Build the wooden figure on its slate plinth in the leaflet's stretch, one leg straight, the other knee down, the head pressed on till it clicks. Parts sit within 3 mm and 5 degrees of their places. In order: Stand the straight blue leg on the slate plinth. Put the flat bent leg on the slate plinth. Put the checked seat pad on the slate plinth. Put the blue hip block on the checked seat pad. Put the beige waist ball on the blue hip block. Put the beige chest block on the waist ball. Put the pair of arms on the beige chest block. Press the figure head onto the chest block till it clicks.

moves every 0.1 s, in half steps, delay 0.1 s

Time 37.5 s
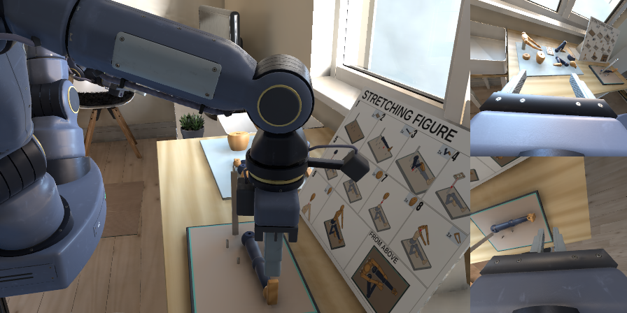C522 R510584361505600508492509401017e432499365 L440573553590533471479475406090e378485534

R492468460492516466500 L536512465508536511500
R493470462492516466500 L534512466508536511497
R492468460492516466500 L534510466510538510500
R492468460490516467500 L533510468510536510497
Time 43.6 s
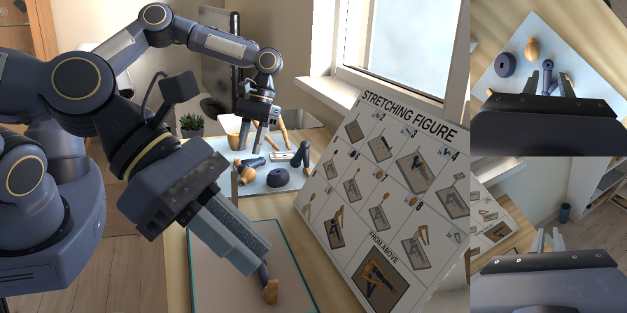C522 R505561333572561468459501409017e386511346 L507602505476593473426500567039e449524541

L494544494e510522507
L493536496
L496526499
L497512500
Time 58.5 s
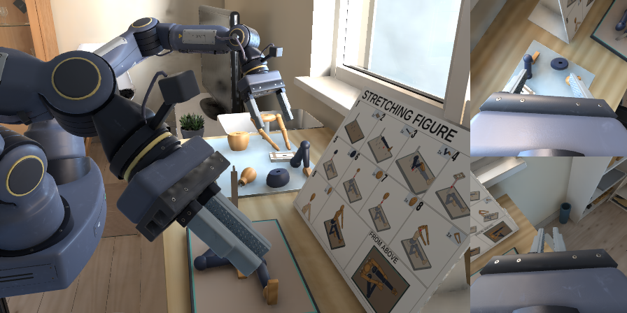C522 R505561333572561468459501409017e386511346 L526582503532583455418500442087e437535565

L518530567497538497503
L518530567496540499500
L517530565496540499504
L515532564496538499500
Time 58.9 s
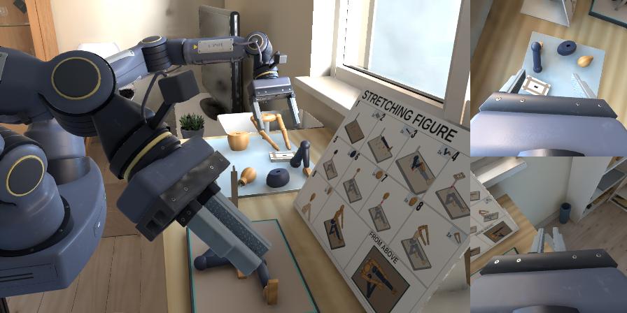C522 R505561333572561468459501409017e386511346 L529589517519582446406500466094e442547566

L514534559499536499500
L512540541499530499500
L510546527499524499500
L506540509500514500500
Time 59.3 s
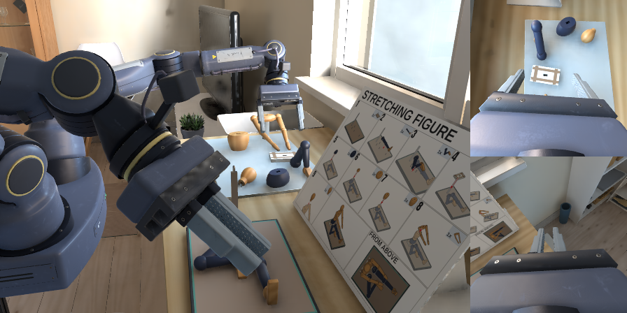C522 R505561333572561468459501409017e386511346 L533597529504580440400500493098e454558554

L501526496500506500503
L499512493
L497504497
hold
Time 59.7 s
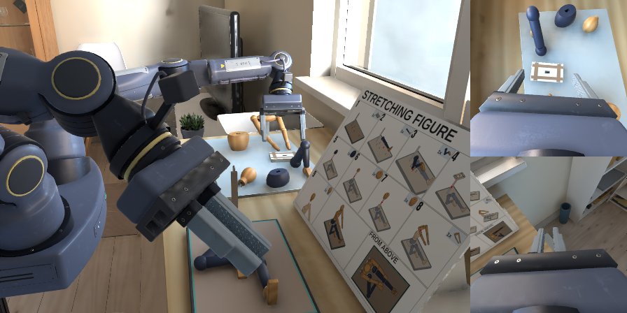C522 R505561333572561468459501409017e386511346 L533603529501579439400500498101e455560552

hold
hold
L499514493
L500532483
L500542477
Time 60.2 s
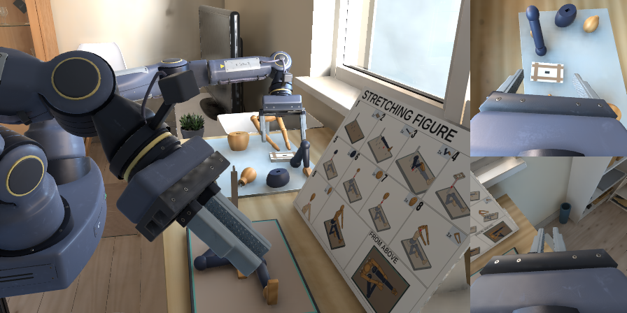C522 R505561333572561468459501409017e386511346 L533603528502580439400500498101e455560552

L499538479
L497530483
L499522487
L499510493
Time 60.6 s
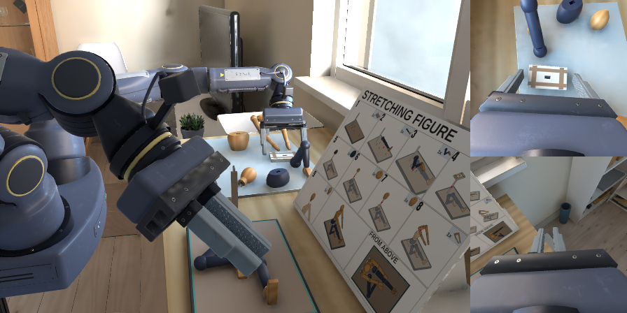C522 R505561333572561468459501409017e386511346 L534611524501580439400500498101e455564553

L497504497
L497498500
L497498500500498500473
hold
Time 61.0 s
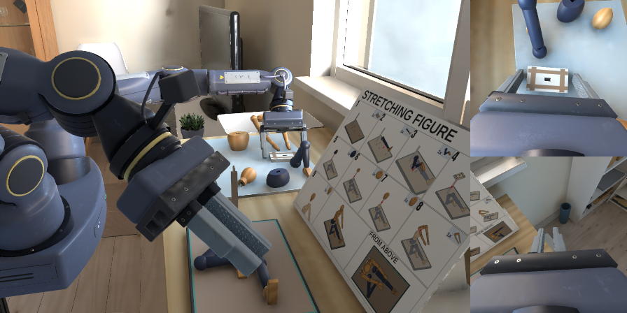C522 R505561333572561468459501409017e386511346 L534613523501580439400500498101e455565553

hold
hold
hold
hold
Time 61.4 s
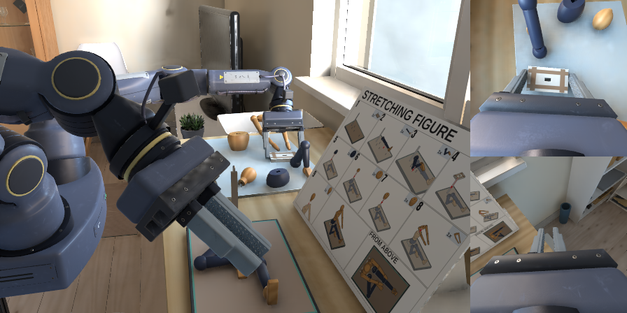C522 R505561333572561468459501409017e386511346 L534613523502580439400500497084e454565554

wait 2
L499478499
L494456494
L476442470
R497498500 L454444445500498500500
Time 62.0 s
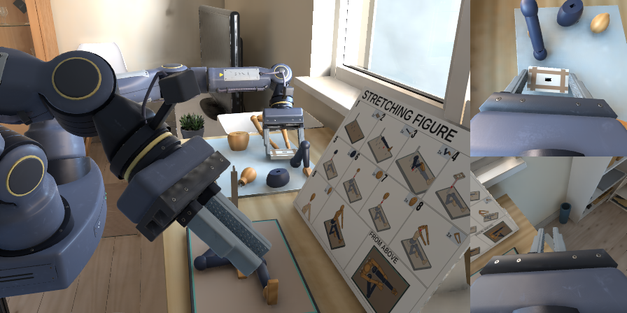C522 R505561333572561468459501409017e386511346 L533608522502580440400500496083e453561556

L438450426
L431454419500498500500
L431456413500496500500
L431458410
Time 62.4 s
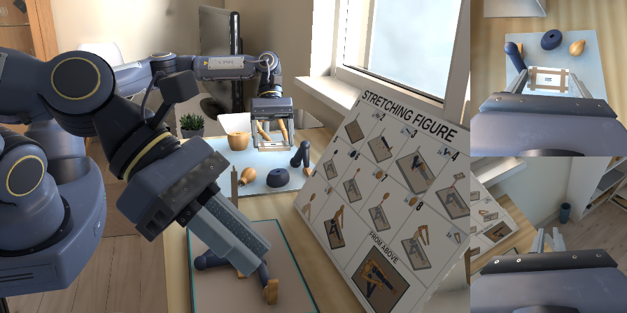C522 R505561333572561468459501409017e386511346 L523599509503580440400500495083e446556564

L437458410497496500500
L441458406
L448458405499498501500
L454458399500498500500
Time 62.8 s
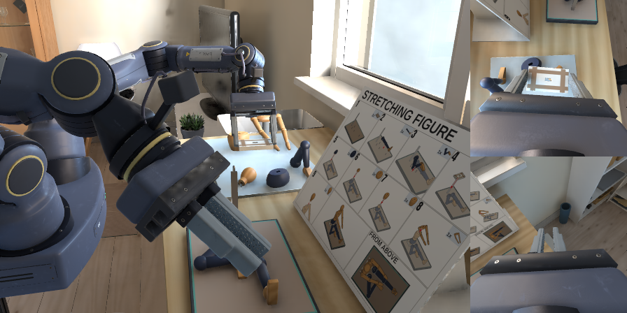C522 R505561333572561468459501409017e386511346 L510591491505580440400500492083e441548567

L461456398500496500500
L465458399499496499500
L470458395499496499500
L477460397500496500500
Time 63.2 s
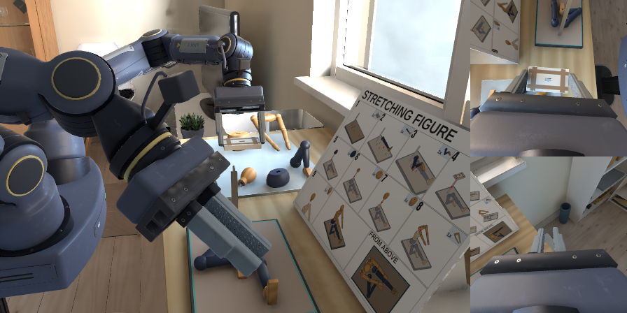C522 R505561333572561468459501409017e386511346 L502582469506580440401500490083e444540560

L480458394
L481460395499496499500
L484468409
L489476426
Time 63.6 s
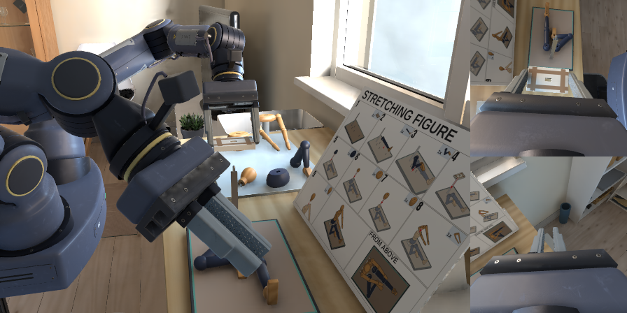C522 R505561333572561468459501409017e386511346 L498575448507580441401500488083e450533548

L495486446
L497492466
L499498484
L499498496
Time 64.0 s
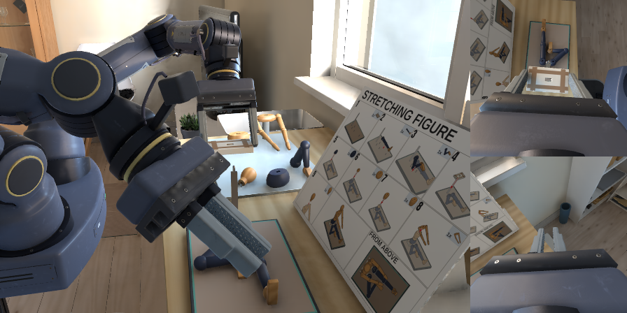C522 R505561333572561468459501409017e386511346 L497571435508580440401500487083e454530538

hold
hold
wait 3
L502500484
L503502466501498501500
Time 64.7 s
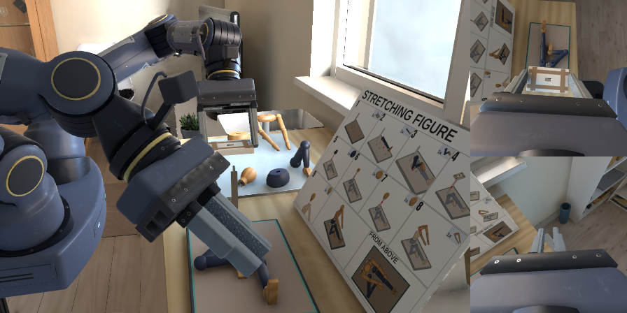C522 R505561333572561468459501409017e386511346 L498572434508580440401500487083e454530537

L505506451
L506510452
L503516469
L500520486
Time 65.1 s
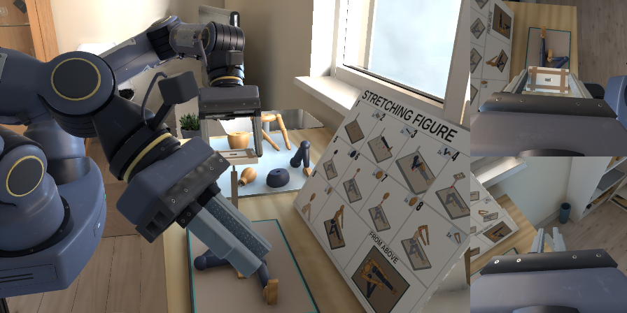C522 R505561333572561468459501409017e386511346 L499574425508580441401499486083e457531530

L499520499
L497522503
L497526503
L499534501
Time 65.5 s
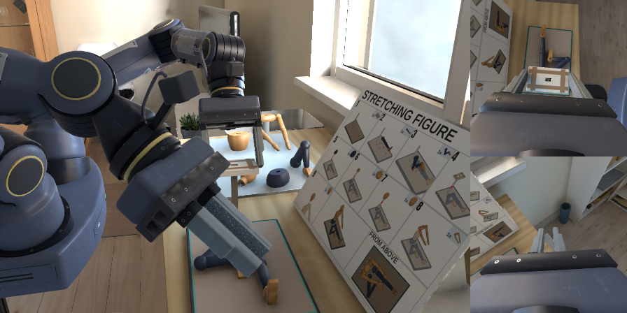C522 R505561333572561468459501409017e386511346 L499579424508580441401500486083e459533529

L499550501
L499564501
L497572503
L497572503
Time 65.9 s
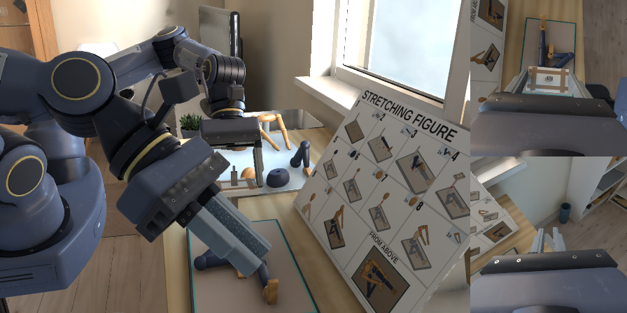C522 R505561333572561468459501409017e386511346 L499591424508580441401500486083e461538530

L497572503
L499572501
L499560501
L497554503
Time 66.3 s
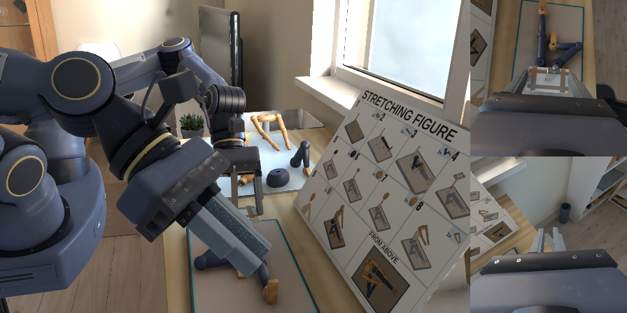C522 R505561333572561468459501409017e386511346 L499604424508580441401500486083e462544530

L497538503
L499522501
L499508501
L499502501
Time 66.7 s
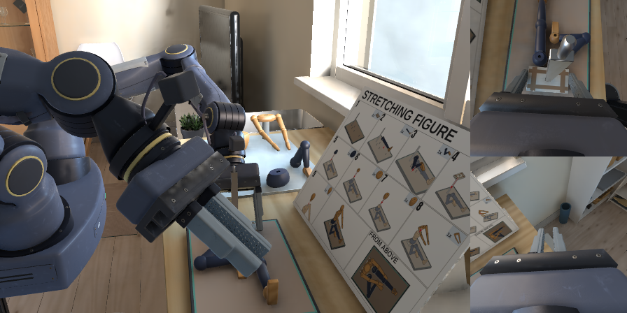C522 R505561333572561468459501409017e386511346 L499612424508580441401500486083e463548530

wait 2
L497500503500500500513
hold
L499498501
hold
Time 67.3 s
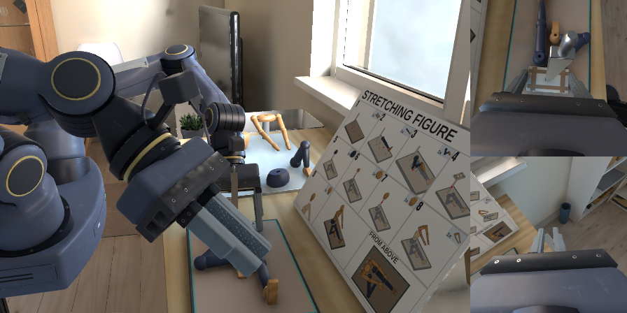C522 R505561333572561468459501409017e386511346 L499612424508580440401500486084e463548530

hold
hold
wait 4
L496488516
L494474531
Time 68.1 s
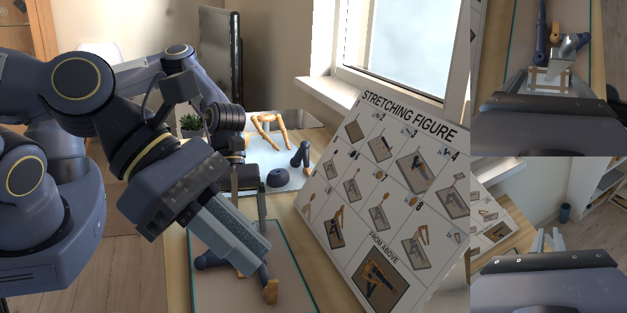C522 R505561333572561468459501409017e386511346 L499612424508580441401500486096e464548529

L494458554500498500500
L495452569500496500497
L509458586496490499500
L523470595490482499500
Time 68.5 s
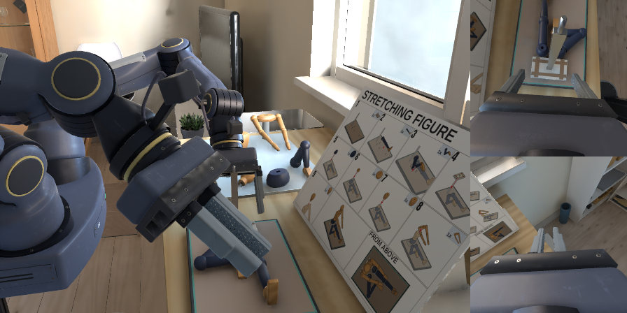C522 R505561333572561468459501409017e386511346 L498605434509580441401500485096e459544538

L532484598487478498500
L536486599489476497495
L539488599487476496500
L538486598487476496500
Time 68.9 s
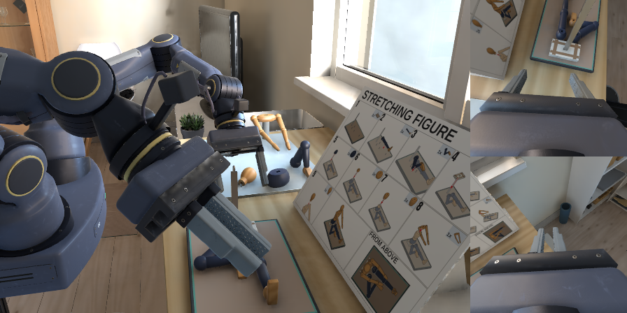C522 R505561333572561468459501409017e386511346 L504600453519575437404500471088e450544555

L538488601487476496500
L538486598489476494495e449506553
L538490598490476493500
L536494591490478493500
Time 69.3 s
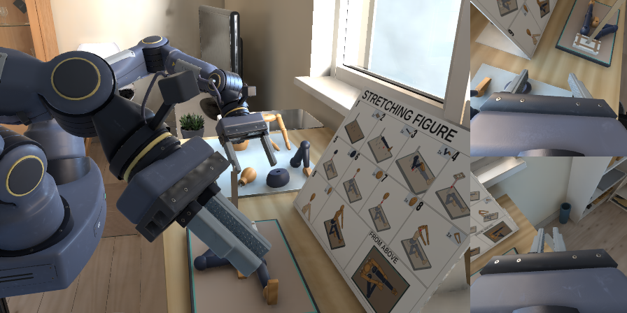C522 R505561333572561468459501409017e386511346 L513598476534568435412500453083e437546570

L536506571492482494500
L532520544493486496500
L523526517497492497500
L511522503
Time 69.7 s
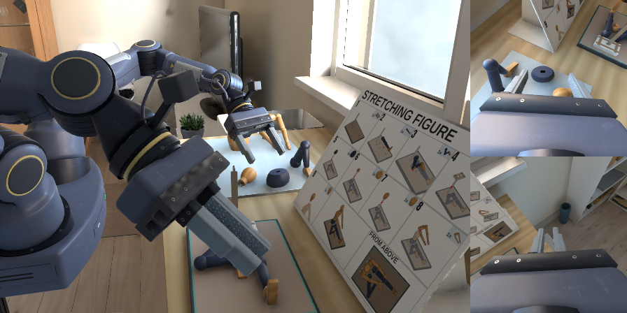C522 R505561333572561468459501409017e386511346 L520599488544563436418500443083e433550574

L504510496500498500500
hold
hold
hold
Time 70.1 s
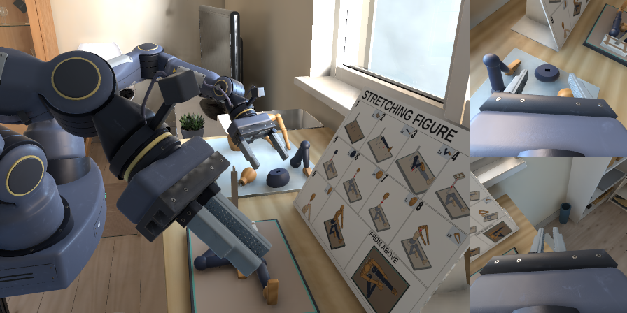C522 R505561333572561468459501409017e386511346 L522602488545563437419500442083e435552573

hold
L506514492500498500500
L513530482500496500500
L516540476500496500500
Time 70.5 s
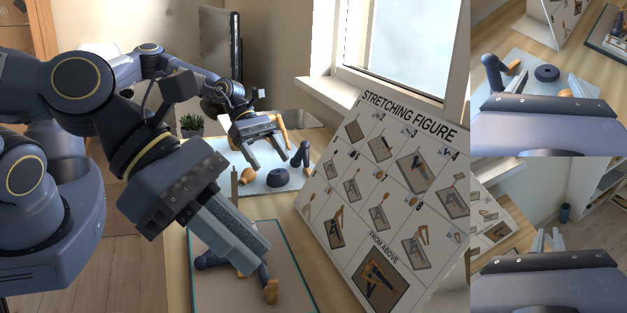C522 R505561333572561468459501409017e386511346 L523605487546563438419500441083e437553572

L516538479500496500500
L513530485
L509522489
hold
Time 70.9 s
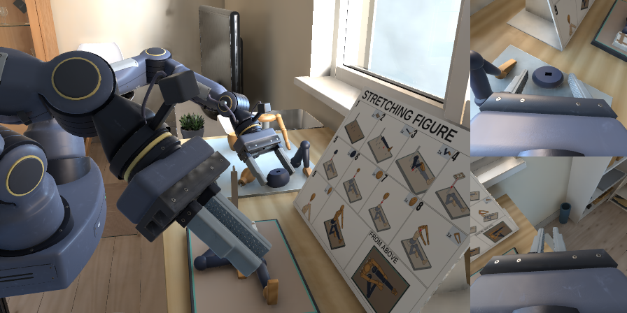C522 R505561333572561468459501409017e386511346 L526611483547563438421500439083e440555569

hold
L499498501
L499498501499500499473
hold
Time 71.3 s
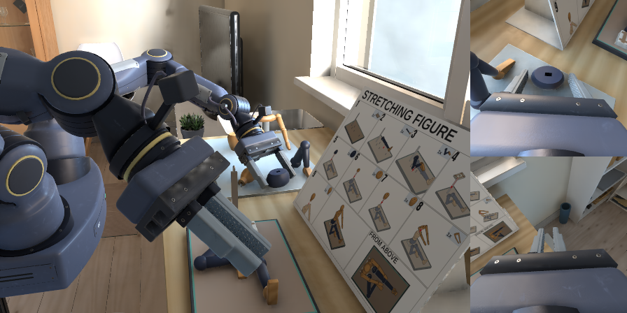C522 R505561333572561468459501409017e386511346 L526612483547563438420500439083e441556568

hold
hold
hold
hold
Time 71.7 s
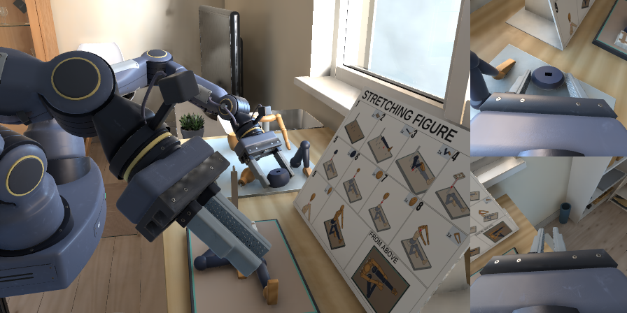C522 R505561333572561468459501409017e386511346 L526612483547563438420500439065e441556569

hold
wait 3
L497480500
L494460494
L480438477500508500500
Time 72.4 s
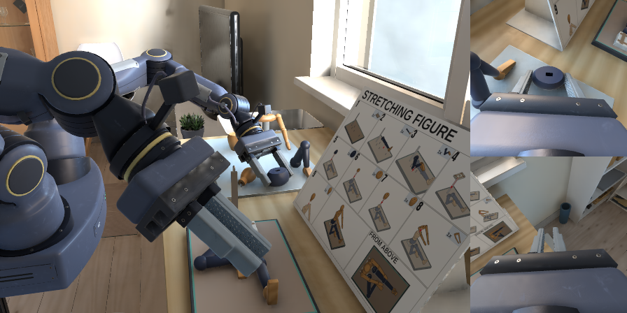C522 R505561333572561468459501409017e386511346 L526610483547563438421500439065e441556569

L465432456500516500500
L452428440500524500500
L445432430500526500500
L441434426500528500500
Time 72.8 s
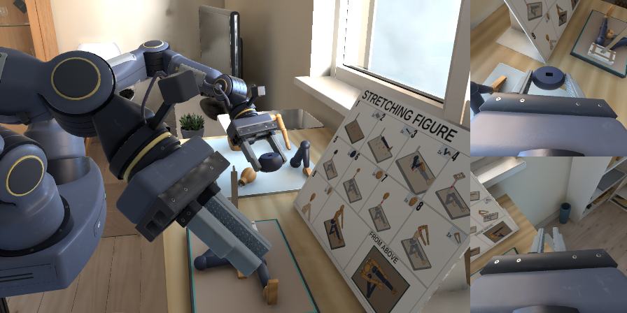C522 R505561333572561468459501409017e386511346 L519597473539563433414500449065e441549567

L440434425500530500500
L440432425500530500500
L441434426500528500500
L443436427500528500500
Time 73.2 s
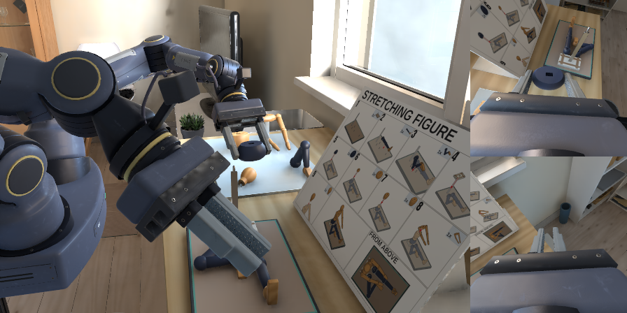C522 R505561333572561468459501409017e386511346 L507584458525563427405500467065e444545563

L444438429500528500500
L455450435499522499500
L469464443497514500500
L483480457499508501500
